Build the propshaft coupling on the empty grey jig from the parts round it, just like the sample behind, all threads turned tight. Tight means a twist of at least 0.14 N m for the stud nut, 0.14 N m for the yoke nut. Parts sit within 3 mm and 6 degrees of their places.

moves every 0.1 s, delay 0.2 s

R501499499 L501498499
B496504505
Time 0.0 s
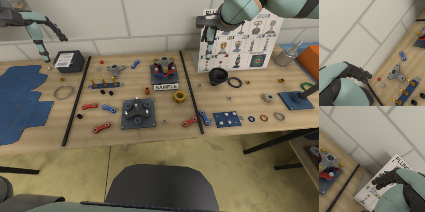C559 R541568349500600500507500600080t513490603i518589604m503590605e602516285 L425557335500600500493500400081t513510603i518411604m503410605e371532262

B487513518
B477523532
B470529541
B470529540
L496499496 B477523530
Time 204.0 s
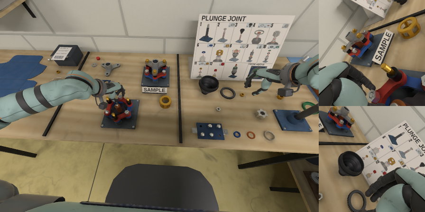C559 R587595325500600500473500596025t513521605i518558606m504558605e631531242 L457618333500600500444500417013t513478605i512442605m506464562e380571276

L491499517
L482499512
L478498504t496499500
L482499500t494495499
hold
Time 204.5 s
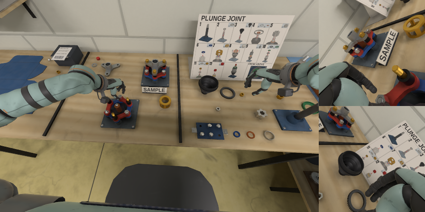C559 R587595325500600500473500596025t513521605i518558606m504558605e631531243 L453618339500600500444500417014t514480605i513443605m506464562e379569277

Lt500499500
hold
hold
hold
L501499490
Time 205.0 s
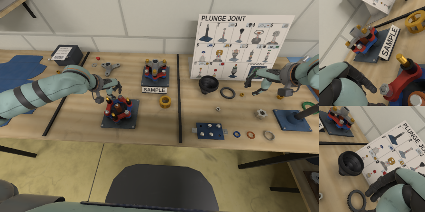C559 R587595325500600500473500596025t513521605i518558606m504558605e631531242 L451618338500600500444500417012t512478605i513443605m506464562e378568275

L505499482
L513498483
L520498489
L519499498i501507499
L512499508i501505499
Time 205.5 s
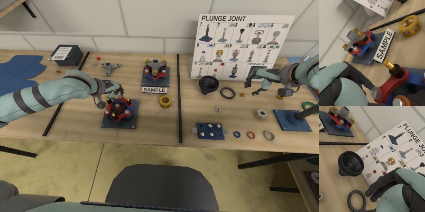C559 R587595325500600500473500596025t513521605i518558606m504558605e632531242 L456618332500600500444500417014t513478605i512440606m506464562e379570275

L498499515i500501500
L486498516
L480498508
L479499500t495496499
L489499490t496495499
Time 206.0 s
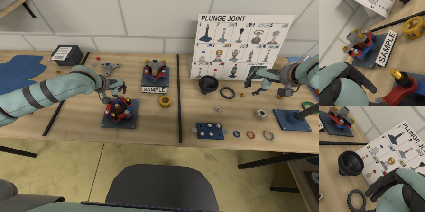C559 R587595325500600500473500596025t513521605i518558606m504558605e631531243 L454618338500600500444500417016t515482605i512443606m506464562e380570277

L501498483t499498500
L513498484
L521499488t501501500
L519499497i502506499
L511498508i501504499
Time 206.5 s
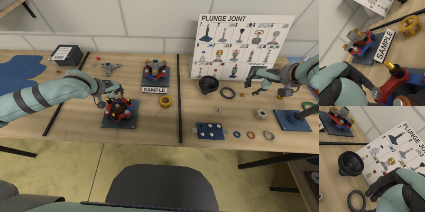C559 R587595325500600500473500596025t513521605i518558606m504558605e632531242 L456618332500600500444500417013t512477605i512440606m506464562e379570275

L498499515
L486499516
L480498509i500499500
L479499500t496496499e491496488
L489499490t497495499
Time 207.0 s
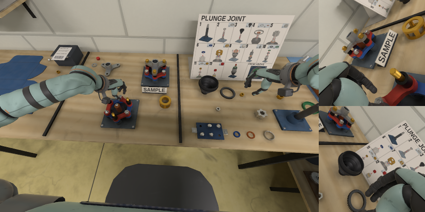C559 R587595325500600500473500596025t513521605i518558606m504558605e631531243 L454618339500600500444500417015t515482605i513444605m506464562e380570277

L501499483t499498499
L513498484
L521499488i500502500
L519499497t500501501i501507500
L511498508i500504500
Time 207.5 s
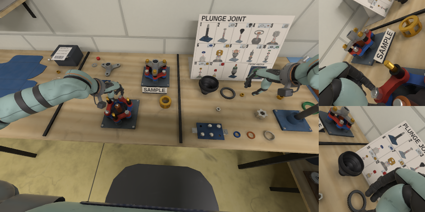C559 R587595325500600500473500596025t513521605i518558606m504558605e632531242 L456618332500600500444500417013t513477604i512440606m506464562e379571275

L498498515i500501500
L486499516
L480499509
L479499500t496496499
L489499490t497495499
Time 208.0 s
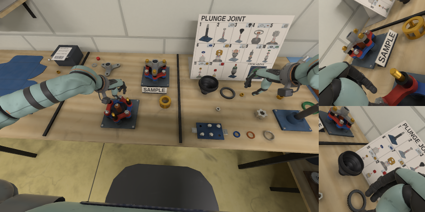C559 R587595325500600500473500596025t513521605i518558606m504558605e631531243 L454618339500600500444500417015t515482605i513444606m506464562e380571277

L501499483t499498499
L513498483
L521498488
L519499497i501506499
L511498508i501505499
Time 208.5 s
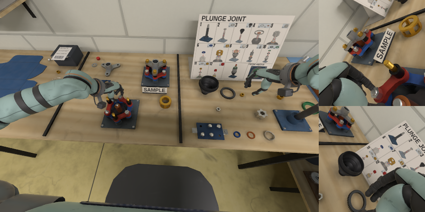C559 R587595325500600500473500596025t513521605i518558606m504558605e632531242 L456618332500600500444500417013t512477604i512440606m506464562e379571275

L498498515i500501499
L486499516
L480499509i500499500
L479499501
L489499490
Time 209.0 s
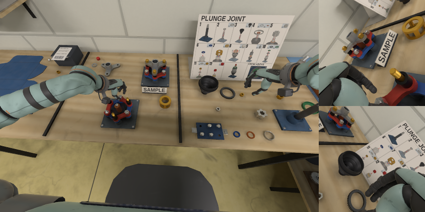C559 R587595325500600500473500596025t513521605i518558606m504558605e631531243 L454618339500600500444500417015t514481605i513444605m506464562e380571277

L502499482
L513498483
L520498488
L519499497i501507499
L512498508
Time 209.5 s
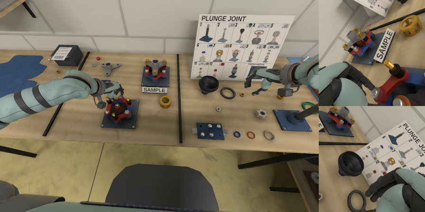C559 R587595325500600500473500596025t513521605i518558606m504558605e632531242 L456618332500600500444500417013t512478604i512440605m506464562e379571275

L498498515i500501500
L486499516
L480499509
L480499501501497500500
L495499493500486500500
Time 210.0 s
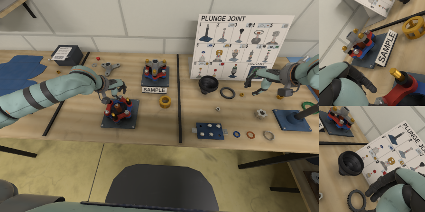C559 R587595325500600500473500596025t513521605i518558606m504558605e631531243 L454618339500600500444500417015t514481605i513443605m506464562e380571277

L509499489500473500500t500499500
L509499492500466500500
L504499496501468500500
L501499499501480500500
hold
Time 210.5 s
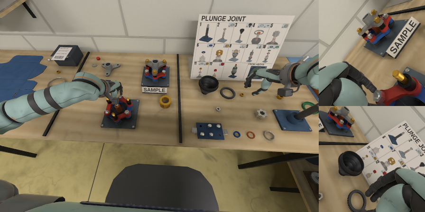C559 R587595325500600500473500596025t513521605i518558606m504558605e631531243 L454619335500600500487500401012t512478604i513443605m506464562e383576279

hold
L499499498500500500500
hold
hold
L501499500500501500500
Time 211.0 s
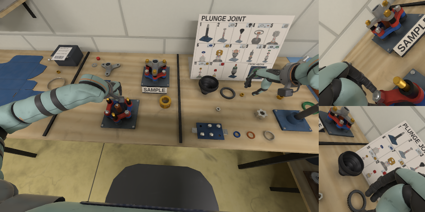C559 R587595325500600500473500596025t513521605i518558606m504558605e631531242 L454619335500600500493500400012t513478604i513443605m506464562e385577279

L501499500500502500500
L500499500500502500500
hold
hold
Lt500498500i500502500
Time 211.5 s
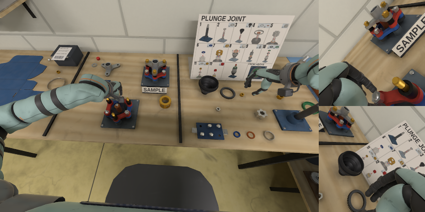C559 R587595325500600500473500596025t513521605i518558606m504558605e631531242 L455619336500600500491500400012t513478604i513443605m506464562e385577279

Lt500496500i500504500
Lt500496500i500504500
Lt500496500i500504500
Lt500496500
Lt500499500i500501500
Lt501488496i502513496m499500499
Lt503475489i505526488m500500497
L500499499500501500500t504467482i507534481
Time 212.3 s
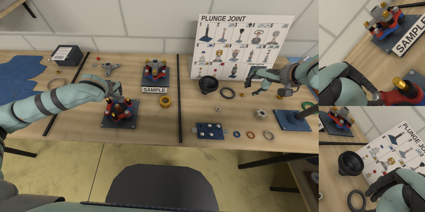C559 R587595325500600500473500596025t513521605i518558606m504558605e631531242 L455619336500600500491500400004t513472604i513448605m505464562e385577279

L500499499500508500500m500500497
L500499499500516500500t504467482i507533480m500500497
L500499499500519500500
L500499499500520500500m500500497
L500499499499520500500
L501499499499520500500
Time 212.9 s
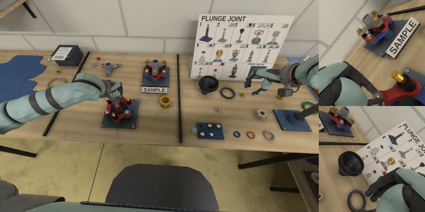C559 R587595325500600500473500596025t513521605i518558606m504558605e632531243 L455619336500600500468500405003t516471604i513448605m506463557e381574277

L501499499500520500500t499468482m500500498
L502499498500518499500
L502499498500511500500
Lt496468482m500499498
hold
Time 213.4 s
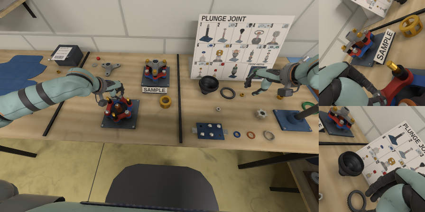C559 R587595325500600500473500596025t513521605i518558606m504558605e632531242 L454619336500600500438500421002t519471604i513449605m506463554e379569276

hold
L502498498t496483493i503518492
L502497498499501500500t501500500i500501500m500501501
Lt500501500i500499500
Lt500501500i500499500
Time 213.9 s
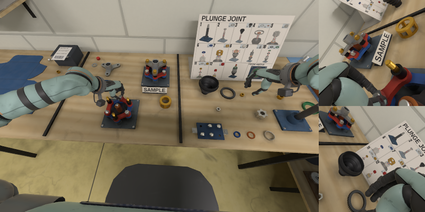C559 R587595325500600500473500596025t513521605i518558606m504558605e632531242 L454619336500600500437500422004t519472604i513448605m506462553e379569276

Lt500501500i500499500
Lt500502500i500498500
Lt497507500i500495500m500500503
Lt495506500
Li500497500m500500506
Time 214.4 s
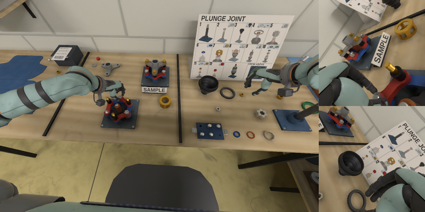C559 R587595325500600500473500596025t513521605i518558606m504558605e631531242 L455619336500600500436500423009t519475604i513444605m506463554e379569276

Lt496501500i500500499m500500505
Rt500496501i500506501m500495497 Li500501500m500500505
Rt500485501i498517501m500485486
Rt500475500i496526499m501478469
Rt500474498i495525497m501484466
